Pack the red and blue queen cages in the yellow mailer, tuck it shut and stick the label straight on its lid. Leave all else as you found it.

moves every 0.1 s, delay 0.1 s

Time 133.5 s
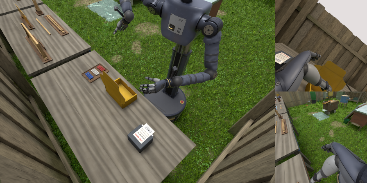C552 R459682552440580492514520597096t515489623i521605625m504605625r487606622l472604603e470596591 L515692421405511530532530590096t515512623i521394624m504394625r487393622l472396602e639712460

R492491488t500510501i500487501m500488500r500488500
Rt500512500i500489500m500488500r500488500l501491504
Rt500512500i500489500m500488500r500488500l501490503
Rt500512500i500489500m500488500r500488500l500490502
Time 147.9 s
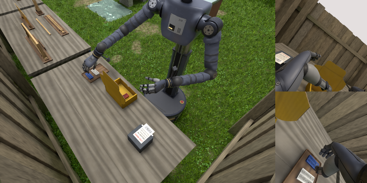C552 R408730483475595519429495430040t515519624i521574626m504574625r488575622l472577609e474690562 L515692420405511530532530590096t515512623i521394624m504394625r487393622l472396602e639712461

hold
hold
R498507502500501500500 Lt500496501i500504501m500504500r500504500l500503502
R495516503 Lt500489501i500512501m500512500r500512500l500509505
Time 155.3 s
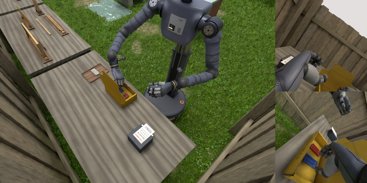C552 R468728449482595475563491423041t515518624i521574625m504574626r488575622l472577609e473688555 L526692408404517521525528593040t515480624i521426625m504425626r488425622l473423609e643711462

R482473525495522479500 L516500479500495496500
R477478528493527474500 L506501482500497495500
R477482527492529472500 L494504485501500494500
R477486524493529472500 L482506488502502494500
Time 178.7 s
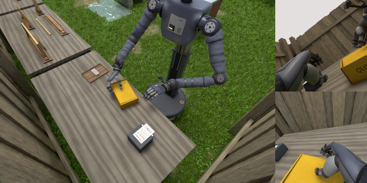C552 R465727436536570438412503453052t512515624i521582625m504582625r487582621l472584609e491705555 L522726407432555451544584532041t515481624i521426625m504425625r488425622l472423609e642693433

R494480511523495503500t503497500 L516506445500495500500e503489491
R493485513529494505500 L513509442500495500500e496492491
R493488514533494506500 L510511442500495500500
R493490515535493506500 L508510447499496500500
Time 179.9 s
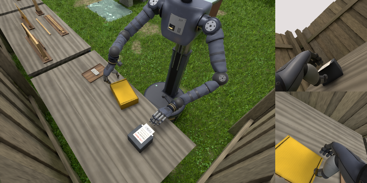C552 R461718448529596504417527452055t515512624i521582625m504582625r487582621l472584609e477686536 L530731371437555445541584536040t515481624i521426625m504425625r488425622l472423609e638689428

Rt500503500i500497500m500498500r500498500l500498500 L495501495t500498500i500503500m500502500r500503500l500503500
Rt500511500i500489500m500490500r500489500l500489500 L491502489t500490500i500505500m500510500r500506500l500505500
Rt500512500i500488500m500488500r500488500l500488500 L488502484i500505500m500507500l500505500
Rt500511500i500489500m500488500r500488500l500489500 L487502482t500496500i500505500m500505500r500506500l500505500
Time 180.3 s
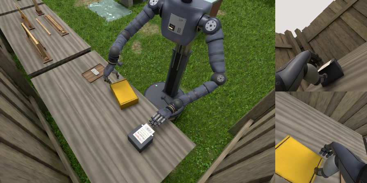C552 R461718448529596504417527452038t515520625i521572625m504574625r487573621l472575609e477686536 L527732367437554445541584536027t515474624i521430625m504433625r488430622l472427609e633689427

Rt500501499i499500500m500501500r500495500l500496500 L490501486t500497500i500505500m500503500r500505500l500505500
Rt500505499i500498500m500499500r500496500l500496500 L494500492i500502500m500502500l500505500
Rt500503500i500496500m500496500 L498500496i500503500m500502500l500503500
Rt500503500i500496500m500495500 L500500499t500498500
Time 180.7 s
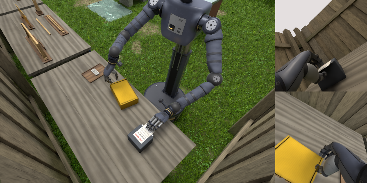C552 R461718448529596504417527452027t515526624i521568625m504569625r487567621l473569609e477686536 L524733362437554445541584536022t515471624i521434626m504435625r488435622l472433609e628689426

Rt500499500i500501500m500501500 Lt500494498i500505499m500502499
Rt500504499i500498500m500499500 Lt499500500i500501500m499500500
Rt500502500i500499500m500498500 Lt500498500i500504500m500504500r500505500l500504500
Rt500503500m500498500 Lt500499501i500504500r500506500l500505500
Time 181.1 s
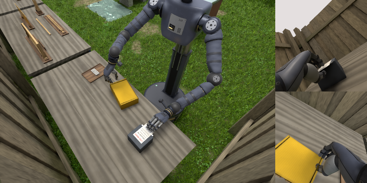C552 R461718448529596504417527452022t515529624i521566625m504567625r487566621l473568609e477686536 L524733362437555445541584536017t515469624i521438625m504437625r488436622l472434609e628689426

Rt500506499i500497499m500498499 Lt500497500i500505500m500505500r500506500l500505500
Rt500500501i500499500m500499500 Lt500497500i500505500m500505500r500506500l500505500
Rt500503500i500498500m500499500 Lt500496500i500505500m500505500r500506500l500505500
Rt500496501i500501501m500500501 Li500505500m500505500r500506500l500505500
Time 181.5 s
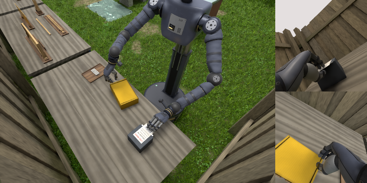C552 R461718448529596504417527452019t515531624i521564625m504565625r487566621l473568609e477686536 L524733362437555445541584536007t515465624i521444626m504443625r488444622l472441609e628689426

Lt500496500i500505500m500505500r500505499l500505500
Lt500496500i500500499m500505500l500505500
Rt500499500 Lt500495500i500499499m500500499
Lt500498499i500503499m500502499r500503500l500504500
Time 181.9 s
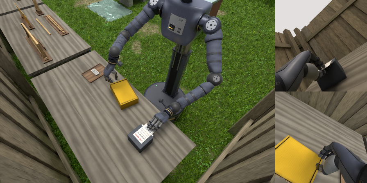C552 R461718448529596504417527452022t515528624i521565626m504565626r487566621l473568609e477686536 L524732362437554444541584536003t515464625i521446625m504445626r488449621l472447609e628689426

Lt501493498i499506499m500504498r500505500l500504500
Lt501492497i499507498m500505498r500501499
L500500500i499505499m500503499r500502499
L501495500t501490497i500504499r501502499
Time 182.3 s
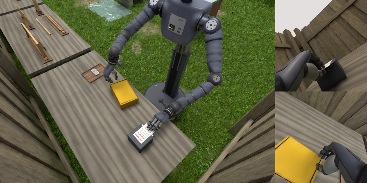C552 R461718448529596504417527452021t515528624i521565626m504565626r487566621l473568609e477686536 L524732362437554444541584536001t515463624i521448625m504447625r487450621l472451609e628689426

L501488502t501490497i500505499m501503499r501501500
L501480507500501500500t501490497i500506498m501503499r501502499
L501473514499502500500t501490497i499507497m500503499r500503499
L498469523498503500500t501491497i499508497m500503499r500501499e518491496
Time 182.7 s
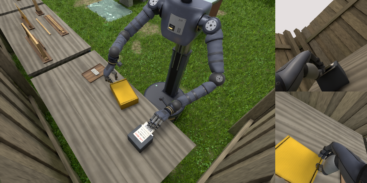C552 R461719448529596504417528452021t515528624i521565626m504565626r487566621l473568609e477686536 L524724365436554445541584535000t515460624i521449626m504448625r488451621l472451609e634687426

L494470530497505500500t501489496i499508497m500504498
L486477536496506500500
L480485542496506500500t502488496i499509497
L474493547497506500500
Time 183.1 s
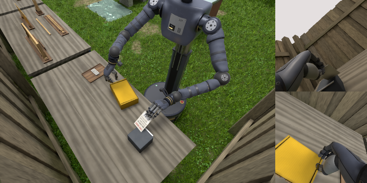C552 R461718448529596504417527452021t515528624i521565626m504565626r487566621l473568609e477686536 L519714381432552447544585527000t515460624i521449626m504448625r488451620l472451609e637686425

L470497550496506500500e484511505
L468500551496507500500
L468500550496507500500
L469501550497507500500
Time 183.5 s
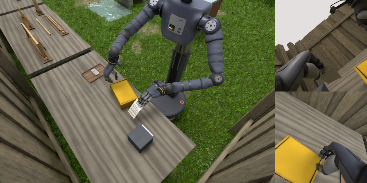C552 R461718448529596504417527452021t515528624i521565626m504565626r487566621l473568609e477686536 L505713403428549451547587518000t515460624i520449626m504448625r488451620l472451609e629692429

L469500551497507500500e475512510
L469501551496506499500e473510510
L469500550496506499500e472511512
L471501547496506500500e473510513
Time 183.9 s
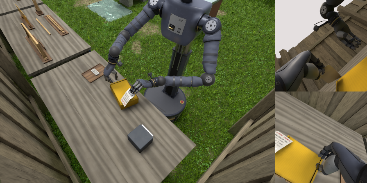C552 R461718448529596504417527452021t515528624i521565626m504565626r487566621l473568609e477686536 L491714425424547456549587509000t515460624i520449626m504448625r488451620l472451609e618697434

L475501541497506500500
L482500529498504500500
L489500518499503500500
L495500509
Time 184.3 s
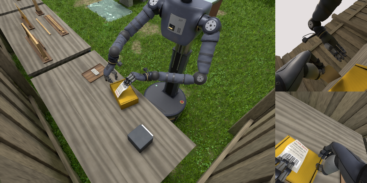C552 R461718448529596504417527452021t515528624i521565626m504565626r487566621l473568609e477686536 L482714439421546459549587502000t515460624i520449626m504448625r488451620l472451609e609700438

hold
hold
hold
R504502494 L501504501506498503500i500509496m500503499
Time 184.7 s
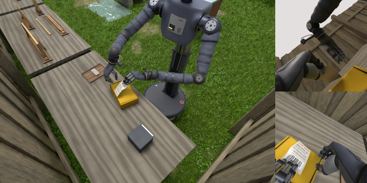C552 R461718448529596504417527452021t515528624i521565626m504565626r487566621l473568609e477686536 L482714440421546459549587502000t515460624i520449626m504448625r488451620l472451609e609700438

R509504488 L501510502512495506500
R514507481500501500500 L503515504514494507500
R517509476 L505517504513495506500
R519510474 L508518505508497503500
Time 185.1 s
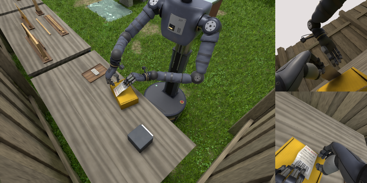C552 R466721440530595504416528453021t515528624i521565626m504565626r487566621l473568609e481686529 L483720441419546462540589522000t515460624i521449625m504448626r488451621l472451609e609705445

R519511476 L511517505503499501500
R516513481 L510514505
R512515487 L506510504
R508518495 L502505502
